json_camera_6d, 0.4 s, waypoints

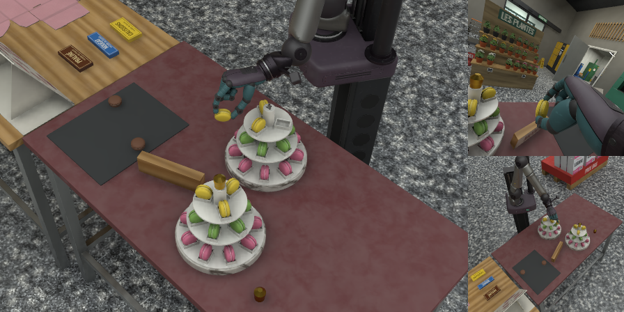R -23 -113 1640, -43 82 38, -85 -23 -47, 22, tips 15 21 124, 15 70 125, 7 45 63, -10 43 56, -22 42 51. Base. Camera 1439, 1 -66 -75
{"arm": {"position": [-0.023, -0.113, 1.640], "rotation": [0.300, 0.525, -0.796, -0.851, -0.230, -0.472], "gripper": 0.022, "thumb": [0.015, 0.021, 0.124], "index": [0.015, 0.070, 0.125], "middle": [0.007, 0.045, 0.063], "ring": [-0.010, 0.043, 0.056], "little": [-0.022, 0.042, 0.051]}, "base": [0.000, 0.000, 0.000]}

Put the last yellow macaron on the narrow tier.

{"arm": {"position": [0.128, -0.126, 1.699], "rotation": [0.126, 0.295, -0.947, -0.835, -0.484, -0.261], "gripper": 0.007, "thumb": [0.016, 0.034, 0.122], "index": [0.016, 0.059, 0.122], "middle": [0.007, 0.044, 0.063], "ring": [-0.011, 0.044, 0.055], "little": [-0.022, 0.042, 0.051]}, "base": [0.000, 0.000, 0.000]}
